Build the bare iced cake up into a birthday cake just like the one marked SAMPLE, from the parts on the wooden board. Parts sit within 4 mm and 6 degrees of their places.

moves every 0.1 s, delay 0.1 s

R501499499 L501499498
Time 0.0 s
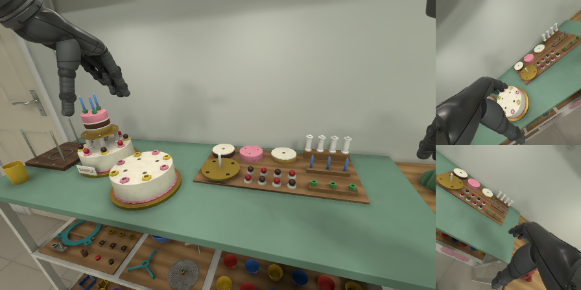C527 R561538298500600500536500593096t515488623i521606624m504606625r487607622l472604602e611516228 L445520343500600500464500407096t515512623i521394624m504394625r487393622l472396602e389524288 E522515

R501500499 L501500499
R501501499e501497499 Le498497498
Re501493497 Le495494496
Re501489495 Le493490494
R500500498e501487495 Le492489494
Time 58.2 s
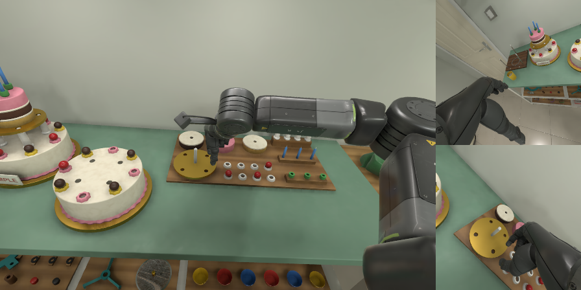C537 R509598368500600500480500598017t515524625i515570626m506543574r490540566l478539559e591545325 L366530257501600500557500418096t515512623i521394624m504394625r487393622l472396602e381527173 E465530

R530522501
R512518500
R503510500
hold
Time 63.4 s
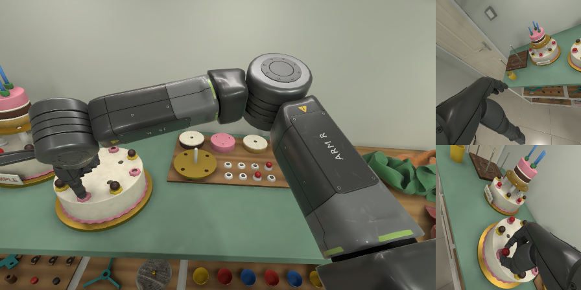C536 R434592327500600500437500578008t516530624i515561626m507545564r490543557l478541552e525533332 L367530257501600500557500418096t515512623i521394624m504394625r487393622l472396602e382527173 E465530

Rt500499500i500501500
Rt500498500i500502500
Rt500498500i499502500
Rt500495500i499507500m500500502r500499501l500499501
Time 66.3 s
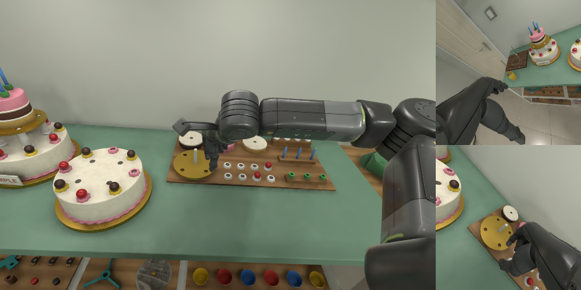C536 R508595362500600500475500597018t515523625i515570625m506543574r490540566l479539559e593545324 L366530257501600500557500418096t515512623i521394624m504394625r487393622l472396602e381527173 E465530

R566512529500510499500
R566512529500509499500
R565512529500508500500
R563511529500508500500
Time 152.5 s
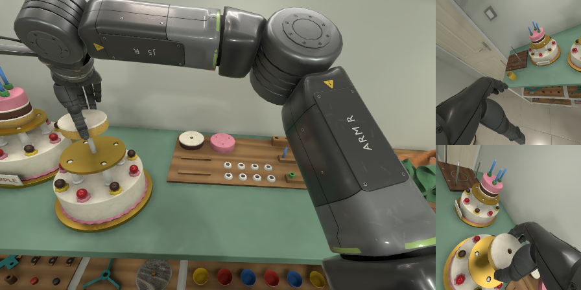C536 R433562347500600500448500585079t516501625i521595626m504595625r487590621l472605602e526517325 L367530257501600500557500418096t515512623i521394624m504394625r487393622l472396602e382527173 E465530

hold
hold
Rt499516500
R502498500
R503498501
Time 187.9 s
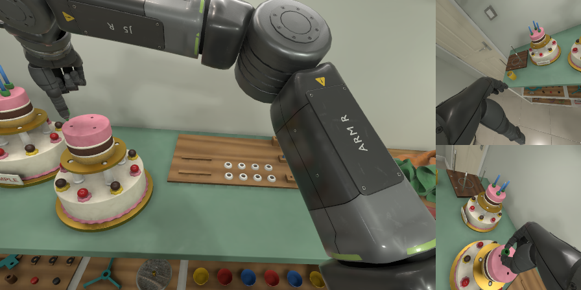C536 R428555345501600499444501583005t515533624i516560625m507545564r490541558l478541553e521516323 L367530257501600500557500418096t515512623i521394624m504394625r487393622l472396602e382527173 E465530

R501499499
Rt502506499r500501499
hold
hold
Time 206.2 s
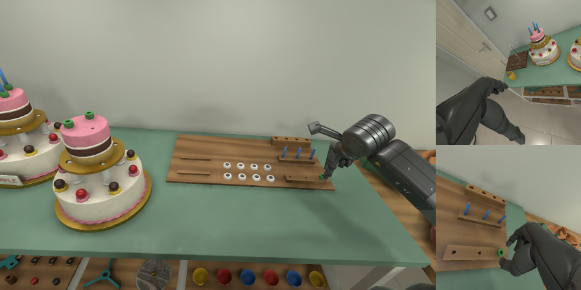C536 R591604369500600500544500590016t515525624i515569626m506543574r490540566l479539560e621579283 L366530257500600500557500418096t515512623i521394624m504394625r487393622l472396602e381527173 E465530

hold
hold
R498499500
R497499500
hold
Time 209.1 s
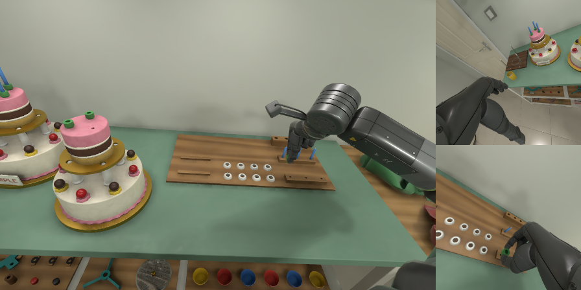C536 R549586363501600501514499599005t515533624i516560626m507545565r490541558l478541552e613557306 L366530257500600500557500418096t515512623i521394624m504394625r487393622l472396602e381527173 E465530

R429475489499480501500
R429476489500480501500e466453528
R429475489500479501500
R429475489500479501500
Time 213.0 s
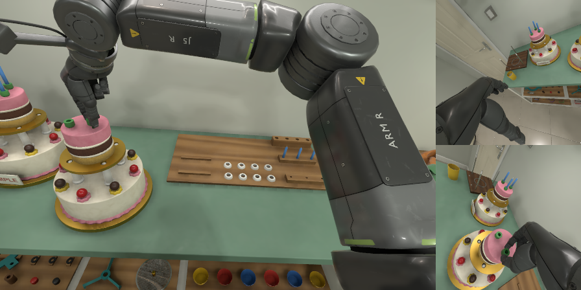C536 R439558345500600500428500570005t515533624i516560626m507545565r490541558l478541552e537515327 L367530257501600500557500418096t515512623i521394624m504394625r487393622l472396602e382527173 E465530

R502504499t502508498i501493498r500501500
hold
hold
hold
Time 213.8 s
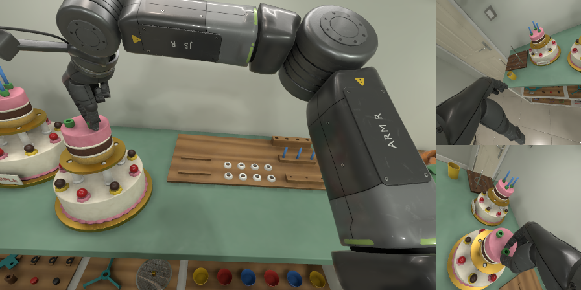C536 R440560345500600500428500570006t516532625i515561626m507545565r490542558l478541552e537516327 L367530257501600500557500418096t515512623i521394624m504394625r487393622l472396602e382527173 E465530

Rt500498500i500502500
Rt500498500i500502500
Rt500495500i500506500m500500502r500499501l500500501
Rm500498504r500500503l500500503
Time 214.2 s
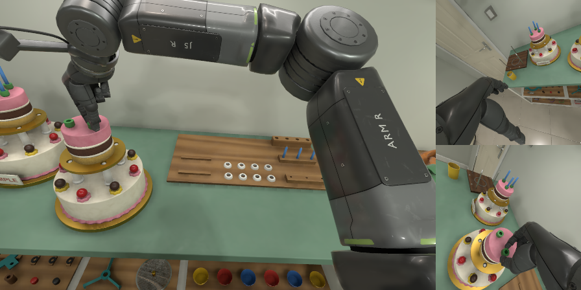C536 R440560345500600500428500570011t516529625i516564626m507545565r490542558l478541552e537516327 L367530257501600500557500418096t515512623i521394624m504394625r487393622l472396602e382527173 E465530

Rm500500503r500500504
Rt499499500m500498504r500499503l501498505
Rm500498504r500500502
Rm500499504r500500502
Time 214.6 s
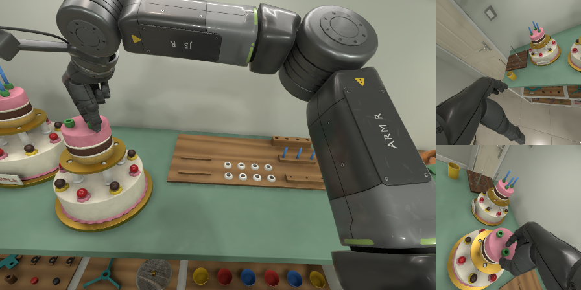C536 R440560345500600500428500570014t515526625i516568626m507542570r490541562l479539558e537516327 L367530257501600500557500418096t515512623i521394624m504394625r487393622l472396602e382527173 E465530

R501497500r500500502l500500502
R501487500r500500502
R505477501500502500500t500504500i499496500m499501502r500499503
R523482507500506500500t500505499i500494499r500499501
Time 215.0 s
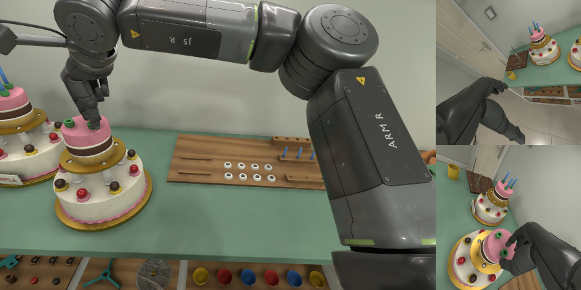C537 R440555345500600499429500570013t515527625i515567626m506543573r490541565l478539559e537515326 L367530257501600500557500418096t515512623i521394624m504394625r487393622l472396602e382527173 E465530

R543495515501510500500t500502500i500497499r500499501
R558509522500513500500t500501500
R564517524500515500500e551506502
R565521524500517499500
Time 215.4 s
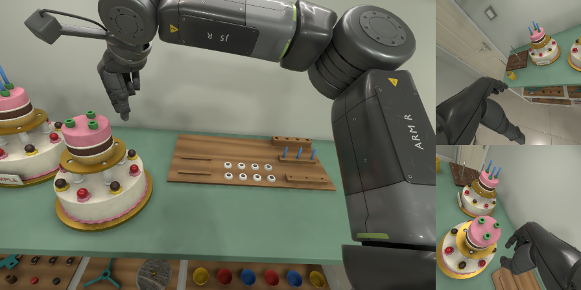C536 R459557352499600500442500581009t515529624i515564625m506543574r490540566l478539560e554516328 L367530257501600500557500418096t515512623i521394624m504394625r487393622l472396602e382527173 E465530

R564521523500519499500
R563521523500520499500
R564521523500521500500
R564521523500521500500e541519494
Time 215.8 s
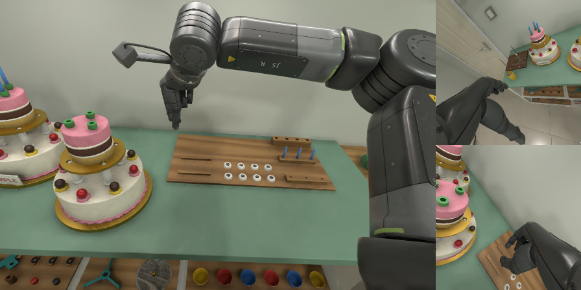C536 R485566362500600500465500594009t515529624i515564625m506543574r490540566l478539560e572522327 L366530257501600500557500418096t515512623i521394624m504394625r487393622l472396602e382527173 E465530

R564521523500522500500e537518492
R564520523500522499500e535519491
R564520523500522499500e534522490
R563521523500522499500e531523490
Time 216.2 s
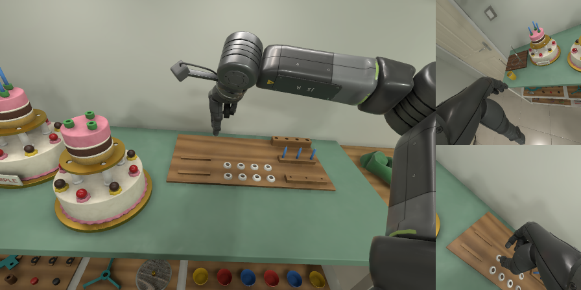C536 R510575371500600500495500600009t515529624i515564625m506543574r490540566l478539560e587530323 L366530257501600500557500418096t515512623i521394624m504394625r487393622l472396602e382527173 E465530

R563521524500522499500e529524489
R563521524500521500500e528530489
R564522523500519500500
R564521523500518499500
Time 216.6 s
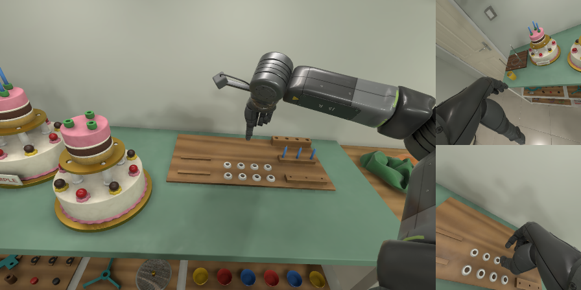C536 R535584381499600500524501597009t515530624i515564625m506543574r490540566l478539560e599542318 L366530257501600500557500418096t515512623i521394624m504394625r487393622l472396602e382527173 E465530

R563520523500517499500
R560520522500514499500
R556519520501512499500
R541517515501508500500
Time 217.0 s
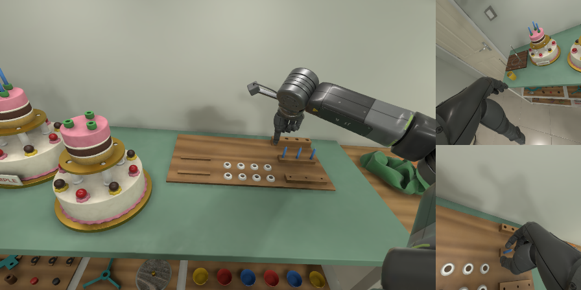C536 R559592390500600500543500590009t515530624i515564625m506543574r490540566l478539560e606550313 L366530257500600500557500418096t515512623i521394624m504394625r487393622l472396602e381527173 E465530

R525514509501504500500
R511509503
hold
R500499499
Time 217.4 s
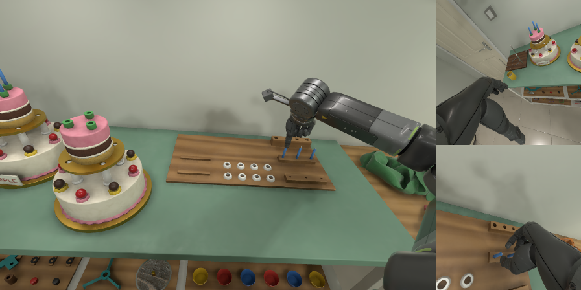C536 R565597392500600500546500589009t515530624i515564625m506543574r490540566l478539560e608552311 L366530257500600500557500418096t515512623i521394624m504394625r487393622l472396602e381527173 E465530

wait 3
R499499499
R498499499
R497499498
hold
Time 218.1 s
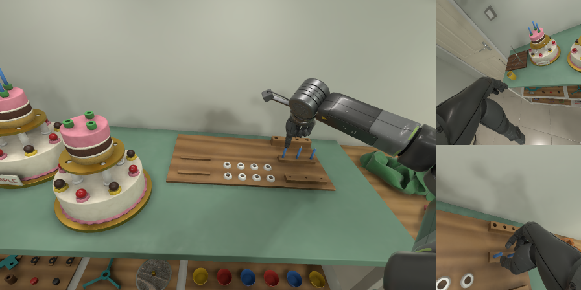C536 R565596392500600500546500589009t515530624i515564625m506543574r490540566l478539560e608552312 L366530257500600500557500418096t515512623i521394624m504394625r487393622l472396602e381527173 E465530

hold
hold
R501506500
R501514500t500502500i500499500
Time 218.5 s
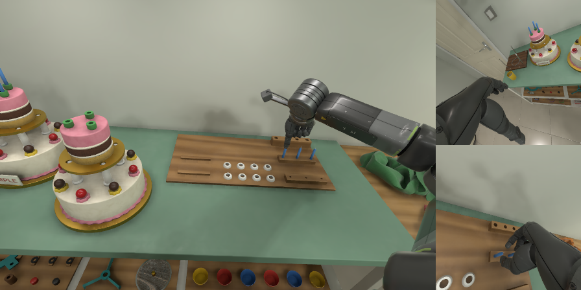C536 R565597392500600500546500589009t515530624i515564625m506543574r490540566l478539560e608552312 L366530257500600500557500418096t515512623i521394624m504394625r487393622l472396602e381527173 E465530

R501517499
R500514499t500506499i500495499m500500498r500501498l501500498
R500508499500501500500t500504500i500497500m501500500r500501500l501500500
R500504499t500504500i500497500m500500501r500500501
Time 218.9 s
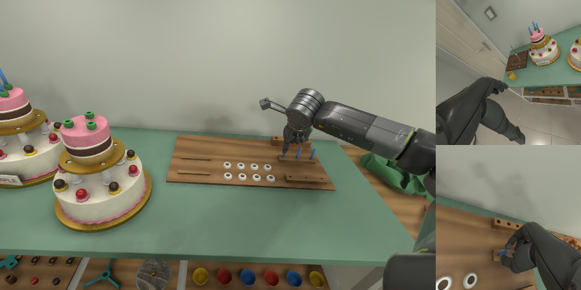C536 R565603392500600500546500589003t515534624i516561625m506543573r490540565l479539559e608553311 L366530257500600500557500418096t515512623i521394624m504394625r487393622l472396602e381527173 E465530

Rt500503501i500498501l500500501
Rt500504500i500497500
Rt500505500i501496500
Rt500505500i501495500
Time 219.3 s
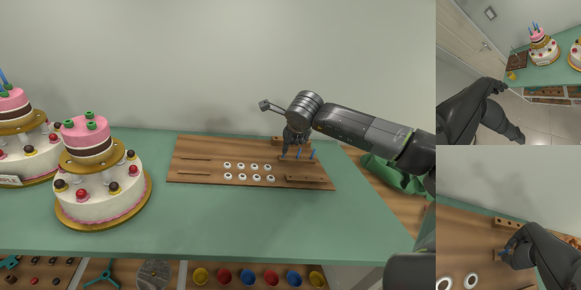C536 R565604392500600500547500588000t515538625i516558625m506543574r490540566l479539560e608553312 L366530257500600500557500418096t515512623i521394624m504394625r487393622l472396602e381527173 E465530

Rt500503499i500497499m500500499
Rt501507497i501493497m500500497r500500497l500500498
R500499500l501500497
R500493500t501509497i501492498m500500497r500500497
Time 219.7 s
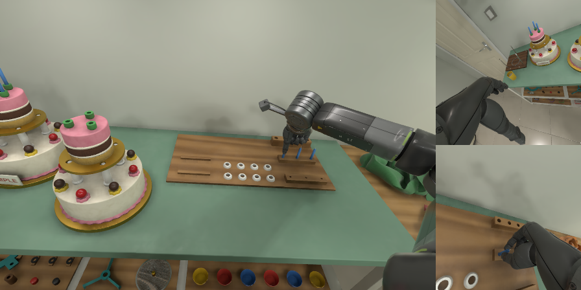C536 R565604392500600500547500588000t515538624i516557625m506544572r490540564l479539558e608553312 L366530257500600500557500418096t515512623i521394624m504394625r487393622l472396602e381527173 E465530

R500481499500499500500m500500497r500500497l501501497
R497465498500497500500m500500497r500500497
R493450497500495500500m500500497r500500497l500500498
R479447492500492500500m500500497r500501497l500500498
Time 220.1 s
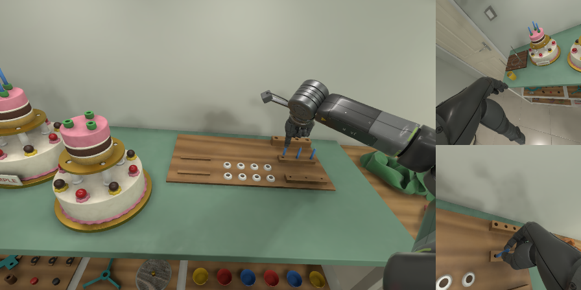C536 R564592392500600500543500590000t515539624i516557626m506544569r490540560l479540555e607552312 L366530257500600500557500418096t515512623i521394624m504394625r487393622l472396602e381527173 E465530

R458456485500490500500
R440468479500488499500m500500497l500501498
R432474476500486499500e477474517
R431476476500485500500m500501498r500501499e474473517
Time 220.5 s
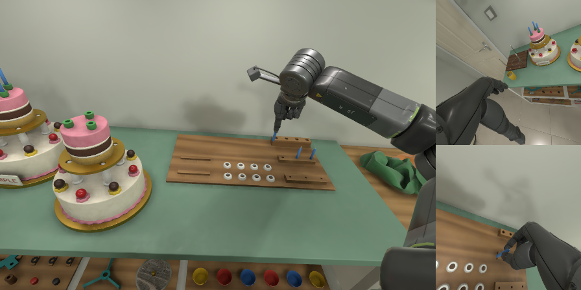C536 R543578385501600500529500596000t515539624i516557626m506544565r490541558l479541552e601545317 L366530257500600500557500418096t515512623i521394624m504394625r487393622l472396602e381527173 E465530

R433476476500485500500e470472517
R433477476499484501500e468473516
R433477475499483501500e465474515
R433477476500483501500e463474513
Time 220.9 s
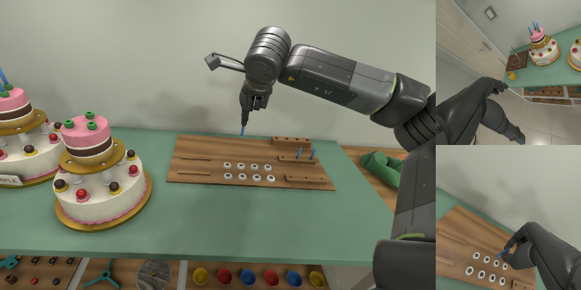C536 R517569376500600500507500600000t515539624i516557626m506545564r490542558l478541552e588533324 L366530257500600500557500418096t515512623i521394624m504394625r487393622l472396602e382527173 E465530

R433478476500482500500
R433476476500482500500
R434477475500482500500
R434477476500483501500e453478505
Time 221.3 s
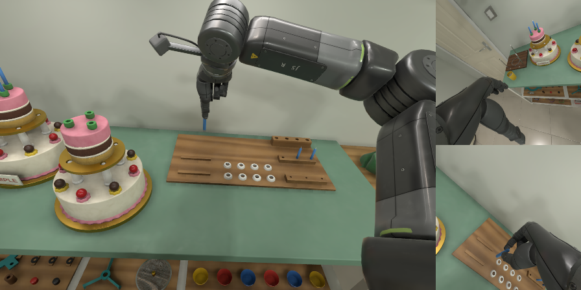C536 R490560366501600500483500598000t515539624i516557626m506545564r490542558l478541552e571524328 L366530257500600500557500418096t515512623i521394624m504394625r487393622l472396602e382527173 E465530

R434477476500484501500e451479502
R434477476500484501500e448482500
R433477476500485501500e446485497
R434477476500486501500e444487494
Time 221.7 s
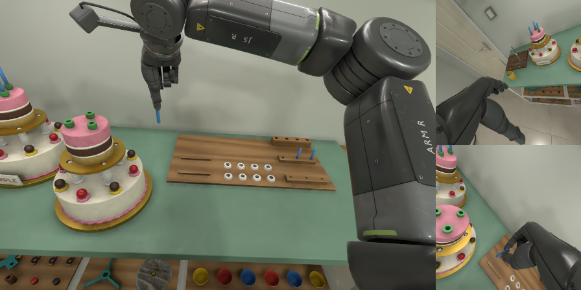C536 R463551357501600500461500592000t515539624i516557626m506545564r490542558l478541552e551516328 L366530257500600500557500418096t515512623i521394624m504394625r487393622l472396602e382527173 E465530

R434477476500487501500e442487489
R435478476500488501500e441491486
R437480477500490501500
R450490482500493501500
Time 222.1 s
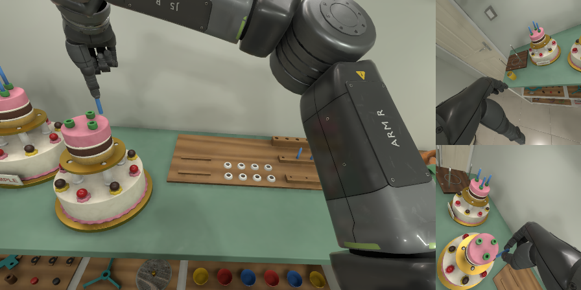C536 R436543347501600500447501585000t515539624i516557626m506545564r490542558l478541552e527512323 L366530257501600500557500418096t515512623i521394624m504394625r487393622l472396602e382527173 E465530

R470506489
R488513495
R498509499
hold
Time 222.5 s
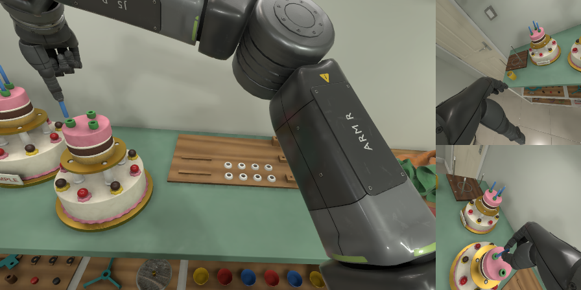C536 R428546344500600499444501583000t515539624i516557626m506545564r490542558l478541552e520514321 L367530257501600500557500418096t515512623i521394624m504394625r487393622l472396602e382527173 E465530

hold
hold
hold
R502499500
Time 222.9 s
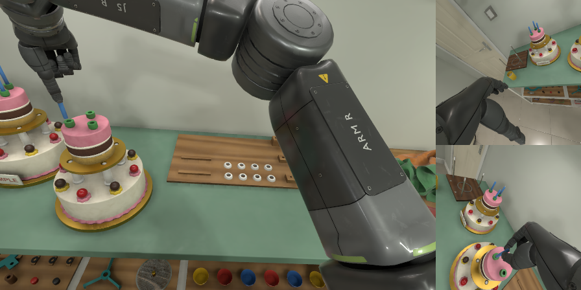C536 R427546344500600500444500583000t515539624i516557626m506545564r490542558l478541552e520514321 L367530257501600500557500418096t515512623i521394624m504394625r487393622l472396602e382527173 E465530

hold
hold
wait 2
Rt502508498i501492497r499501500
hold
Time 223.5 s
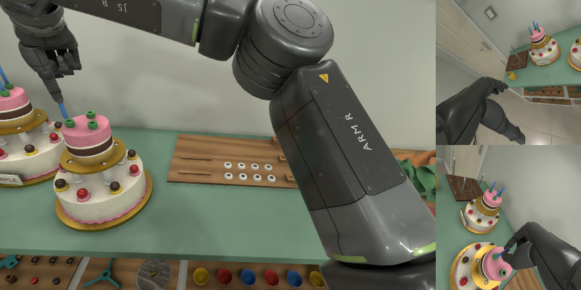C536 R428546344500600500444500583000t515539624i516557626m506545564r490542558l478541552e520514321 L367530257501600500557500418096t515512623i521394624m504394625r487393622l472396602e382527173 E465530

R503499500
hold
hold
hold
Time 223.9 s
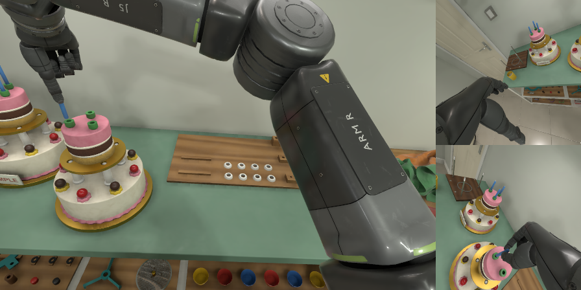C536 R428546345500600500444500583000t516538625i516557625m506545564r490542558l478541552e520514321 L367530257501600500557500418096t515512623i521394624m504394625r487393622l472396602e382527173 E465530

R502499500
R502500501
R502502502
R502503501
R502504500
R502503500
